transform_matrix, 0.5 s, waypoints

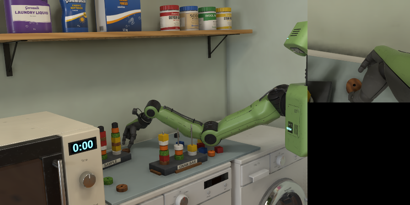R 695 -473 54, 40 13 -91, 32 -95 0, 34, tips 15 13 124, 15 80 125, 6 44 74, -10 40 66. Base. Camera 785 1086 508, -14 -98 -17, -99 15 -5
matrix: 0.863 0.316 0.395 0.695 0.288 -0.949 0.129 -0.473 0.416 0.003 -0.909 0.054; gripper: 0.034; thumb: 0.015 0.013 0.124; index: 0.015 0.080 0.125; middle: 0.006 0.044 0.074; ring: -0.010 0.040 0.066
base: 0.000 0.000 0.000

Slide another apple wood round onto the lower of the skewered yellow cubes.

matrix: 0.861 0.321 0.394 0.697 0.293 -0.947 0.130 -0.472 0.415 0.003 -0.910 0.029; gripper: 0.023; thumb: 0.015 0.020 0.124; index: 0.015 0.070 0.125
